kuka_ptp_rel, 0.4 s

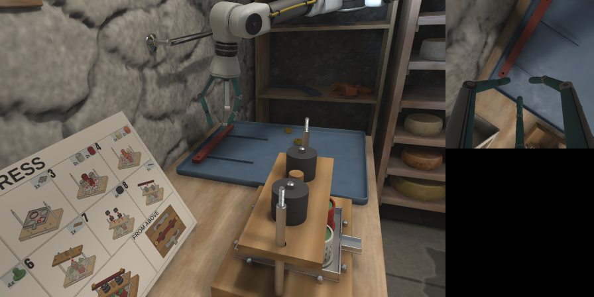R joints 92 31 -100 84 85 -76 -125, 711 -160 134, 14 0 -99, -99 3 -14, 49, tips 0 -31 199, 27 15 199, -27 15 199. Torso joints 382. Base. Camera 428 622 453, 31 -85 -43, -95 -31 -6

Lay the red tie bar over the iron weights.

PTP_REL {A1 -3.88, A2 1.38, A3 0.12, A4 -8.94, A5 -1.99, A6 5.16, A7 -8.00}
GRIP(49.3)
